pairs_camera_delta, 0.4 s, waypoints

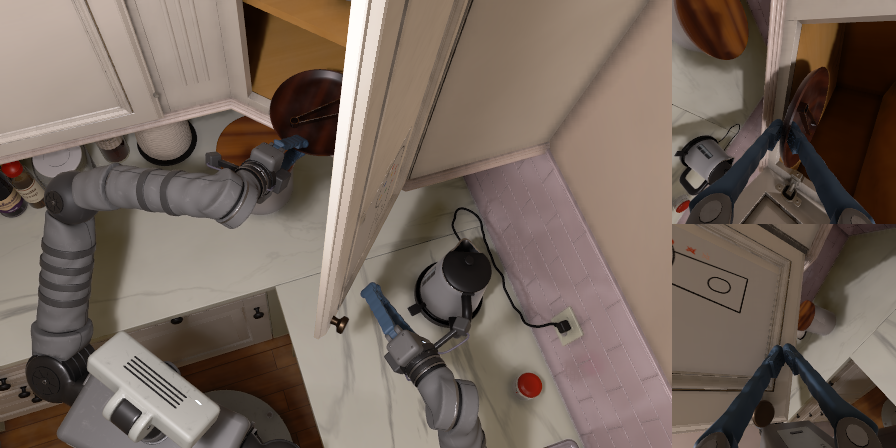R 65 126 1171, -48 -65 59, 52 33 79, 0. L -74 -151 1249, 41 -44 80, 31 -76 -57, 4. Camera 1642, 6 -39 -92

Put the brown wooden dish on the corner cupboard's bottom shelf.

R: position x=+0 y=+0 z=+0 rotation rx=+0.0 ry=-0.1 rz=-0.1 | L: position x=+58 y=-91 z=+46 rotation rx=+0.9 ry=-0.7 rz=-3.3 grip=-4
